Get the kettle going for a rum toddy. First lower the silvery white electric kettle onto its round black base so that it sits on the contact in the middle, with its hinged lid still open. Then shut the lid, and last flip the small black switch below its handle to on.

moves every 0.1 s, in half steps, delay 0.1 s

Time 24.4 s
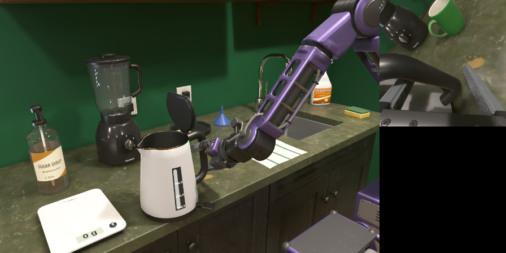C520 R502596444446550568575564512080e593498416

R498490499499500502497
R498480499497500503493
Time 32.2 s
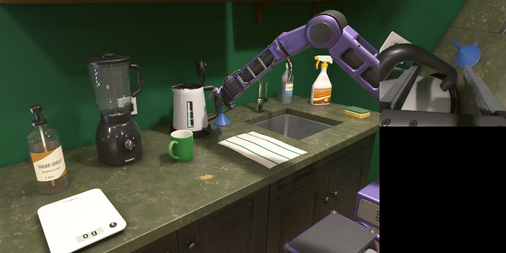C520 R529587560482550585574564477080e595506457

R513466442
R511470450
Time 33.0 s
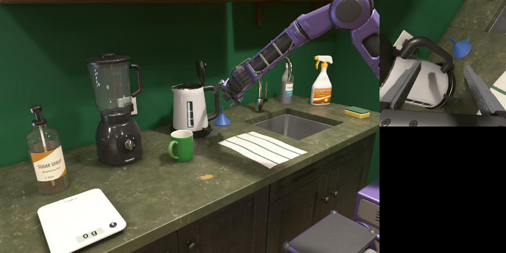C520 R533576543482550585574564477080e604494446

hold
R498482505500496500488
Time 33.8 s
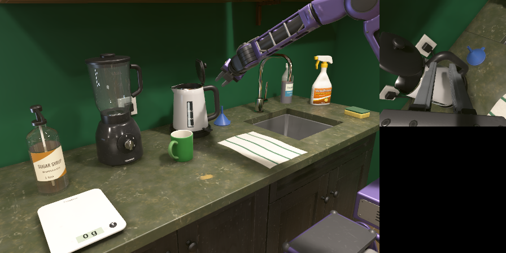C520 R531557547468550581576564490015e613489446

R475420522500482500492
R458446521500486500500
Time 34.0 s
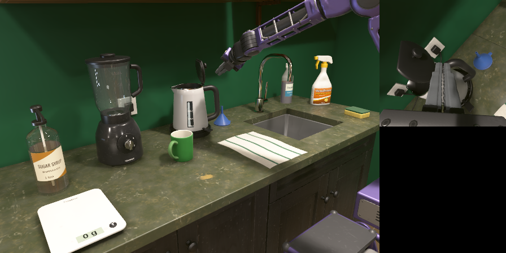C520 R528547549463550578576564495000e617488447

R444472517
R437492509
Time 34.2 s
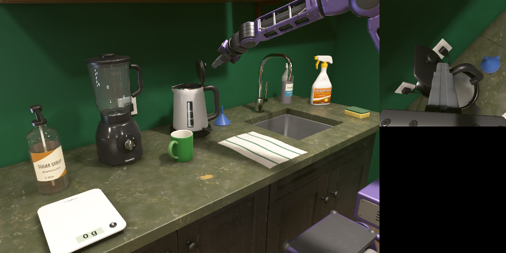C520 R523542552460550576576564498000e617488449

R439498504
R443504496
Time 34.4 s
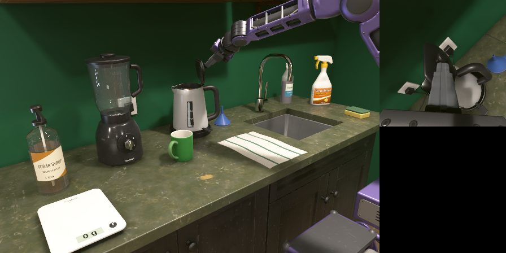C520 R517542552460551576577564498000e614491453

R445510491
R455512489
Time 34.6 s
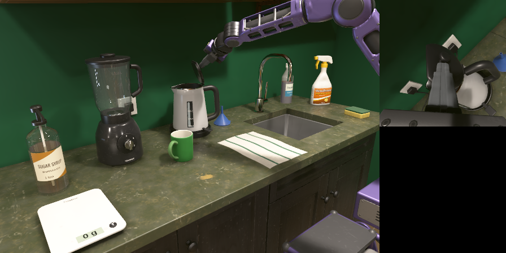C520 R511543552460551576577564498000e609494454

R468512493
R485506495
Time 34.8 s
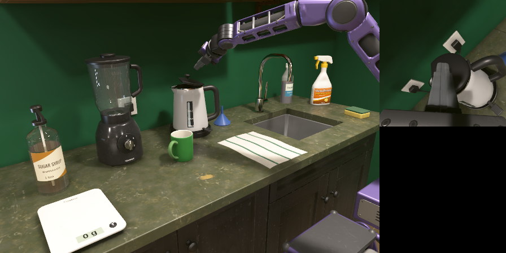C520 R506544551460551576577564498000e606497455

hold
hold
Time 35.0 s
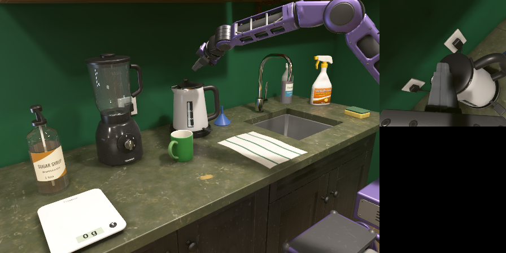C520 R505545550460550576577564498000e604498455

hold
R511504485498502499500
R527510468496504498500
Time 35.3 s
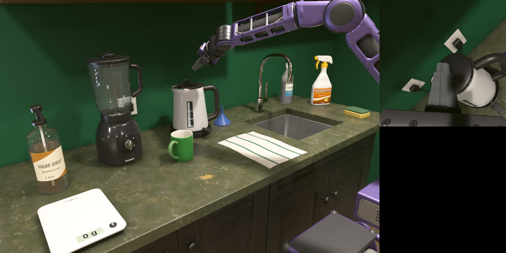C520 R505545550459550576577564498000e604498455

R543514447495506498500
R552522438490508498500
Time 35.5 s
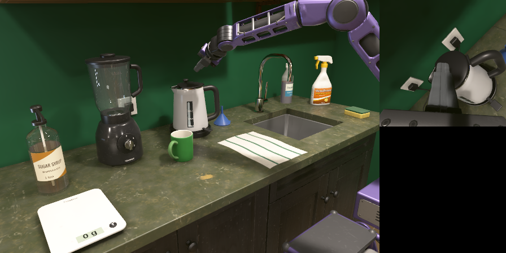C520 R508546547461551576577564496000e606495453

R553540436488510497500
R548560445487512494500
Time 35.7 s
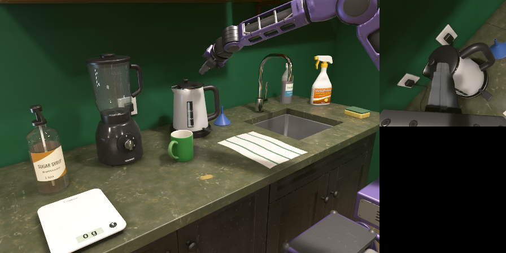C520 R513548540463554576577563492000e610491448

R531580464487514494500
R514594484487514494500
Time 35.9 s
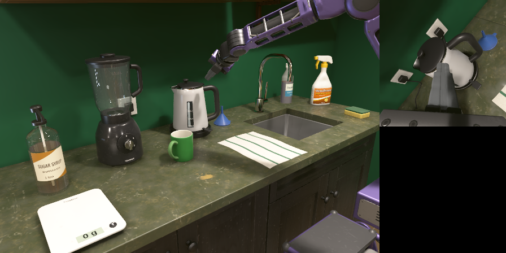C520 R518554534467558575578562487000e612489445

R501602498487512494500
R498602505487510494500
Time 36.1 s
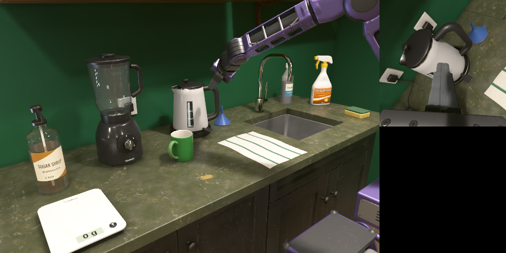C520 R520564532472562574578559480000e609491445

R495602507489510495500
R492600508489510495500
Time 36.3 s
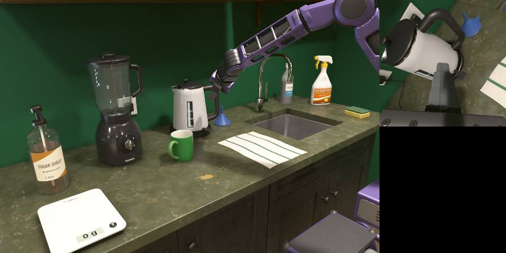C520 R520575532476566572578557474000e605495448

R493592506490510498500
R495582507492508499500
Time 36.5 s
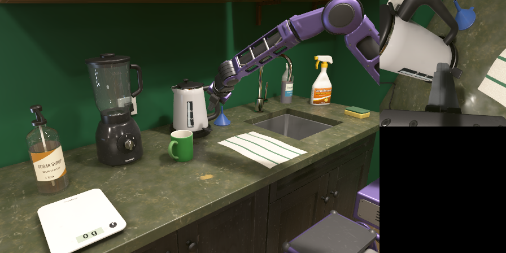C520 R519586533480569570578554469000e599499451

R496568505
R496554505498502499500
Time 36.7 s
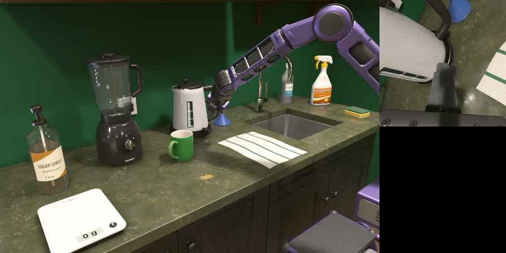C520 R519595534483571568577553464000e595504453

R497538501
R497528501
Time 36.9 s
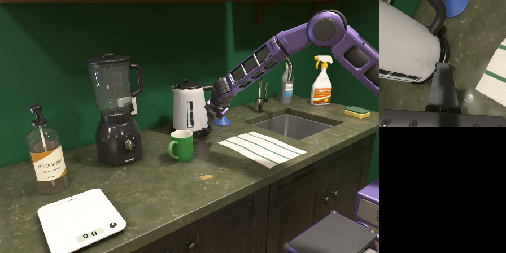C520 R518601534484572568577552463000e592507454

R500522500
R500520500
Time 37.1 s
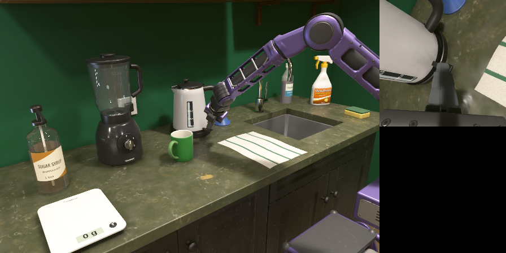C520 R518604534484572568577552463000e591508454

R500512500
hold
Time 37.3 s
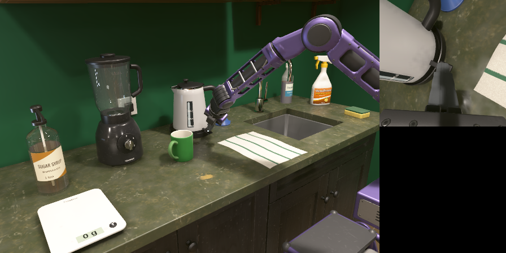C520 R518606534484572568577552463000e590509454

hold
R502484496
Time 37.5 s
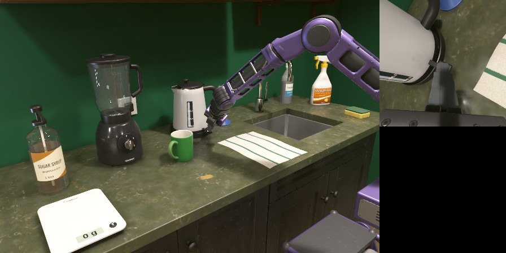C520 R518606534484572568577552463000e590509454

R502462490500500500510
R504440480
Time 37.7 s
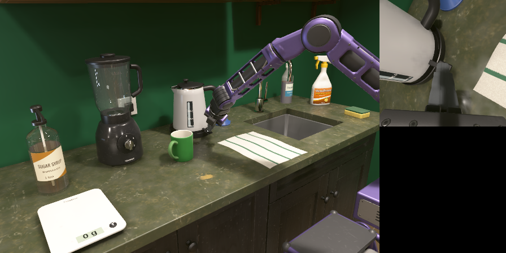C520 R518606534484572568577552463000e590509454

R506430472500500500536
R510424463
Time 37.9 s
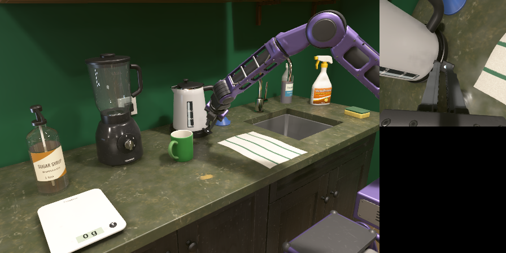C520 R519599532484571568577552464010e593505452

R511426455500500500540
R511432455498500499530
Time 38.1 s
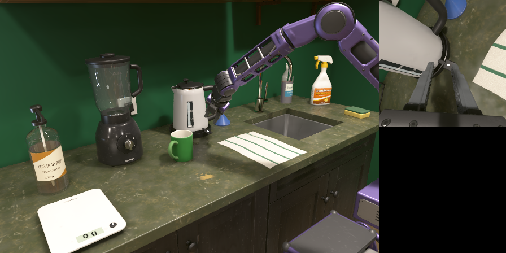C520 R520591528484571568577552464039e597500450

R509440460498500499527
R507456470
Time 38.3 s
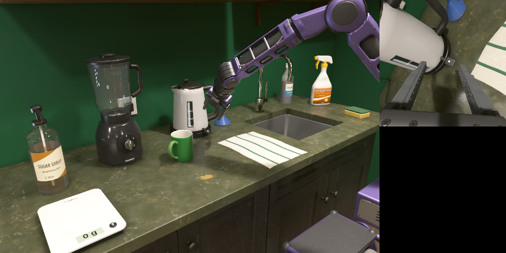C520 R521583523484572568577552464068e601496447

R504472480
R501488492
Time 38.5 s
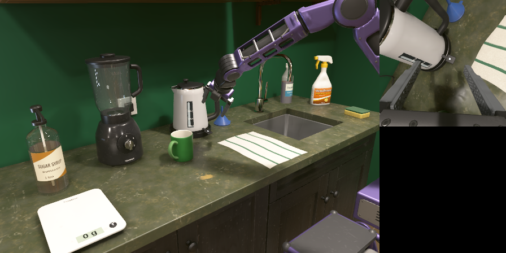C520 R522578520484572568577552464080e604493445

hold
R500500500
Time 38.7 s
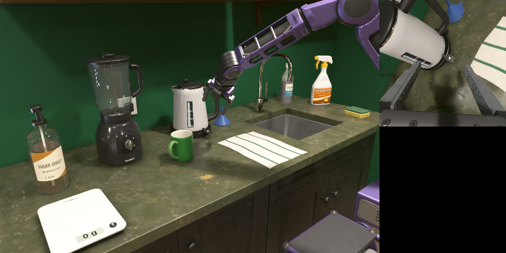C520 R522577519484572568577552464080e605493444

hold
hold
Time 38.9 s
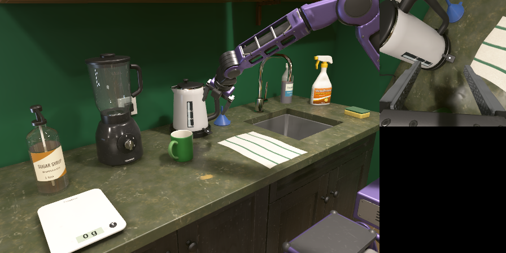C520 R522577519484572568577552463080e605493444

hold
hold
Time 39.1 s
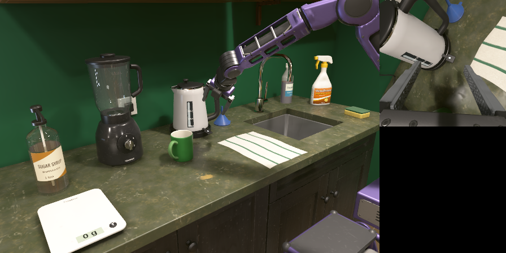C520 R522577519484572568577552463080e605493444

hold
hold
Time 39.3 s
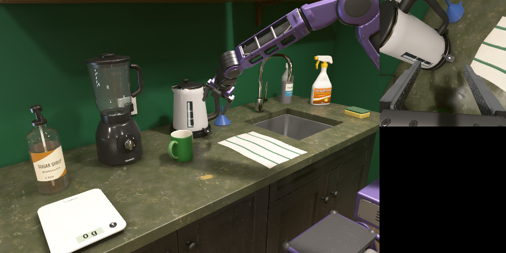C520 R522577519484572568577552463080e605493444

hold
hold
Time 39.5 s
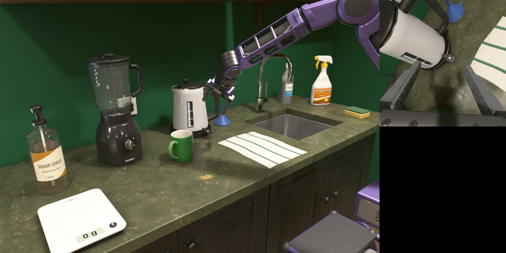C520 R522577519484572568577552463080e605493444

done
